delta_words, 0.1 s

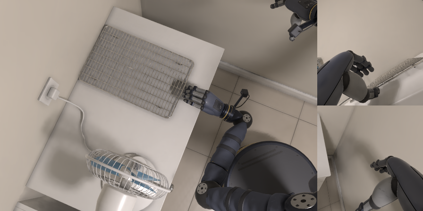R 383 890 454, 0 100 0, -38 0 92, 96, tips 15 -12 123, 21 106 124, 4 106 125, -13 107 122, -28 104 102. L 120 1165 296, -81 46 37, 42 89 -19, 38, tips 15 -20 125, 21 -73 126, 4 -73 126, -13 -74 122, -27 -76 109. Camera 1207, 0 98 21, 100 0 0

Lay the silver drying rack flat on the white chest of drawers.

R right 0 L left 15 down 4 away 7 tipnear 1 tipright 3 open 1t500500500i500500500m500500500r500500500l500500500
